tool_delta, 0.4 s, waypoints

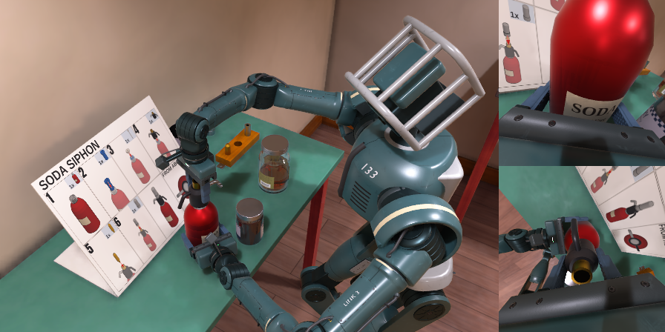R -132 866 874, 0 100 0, -63 0 78, 52. L -137 1035 883, -48 17 86, 87 0 49, 93. Base. Camera 1914, 0 66 75, 100 0 0

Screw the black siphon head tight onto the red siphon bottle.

R500500502500500595488 L500500500500500500483 B500500500
